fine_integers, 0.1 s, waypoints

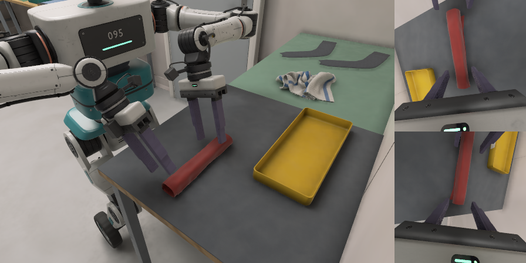R 487 -130 70, 48 20 -85, 86 7 50, 68. L 485 47 56, 34 -12 -93, -94 -9 -34, 68. Base. Camera 863 -361 514, -57 54 -62, 70 71 -3
48656,-13044,6985,18574,21133,7074,6791,48512,4744,5574,-21533,20102,-5054,6846,0,0,0

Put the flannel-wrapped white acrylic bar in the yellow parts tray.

49319,-19131,10313,19872,22266,5241,6791,50072,495,4348,-23694,21657,-2328,6845,-37,-6,4
